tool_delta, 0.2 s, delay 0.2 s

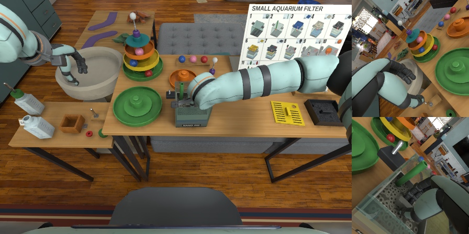R 58 471 372, -1 100 2, -2 -2 100, 13, tips 13 25 104, 20 50 105, 5 51 105. L -271 313 346, 0 100 0, -5 0 -100, 34, tips 12 -16 104, 20 -63 106, 5 -63 106. Base. Head 0 54. Camera 542, 0 83 55, 100 0 0

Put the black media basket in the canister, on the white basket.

R500500500500500500512t500496500i500507500m500507500 L500500500500500500499t500500500i500500500m500499500 B500500500 E499500
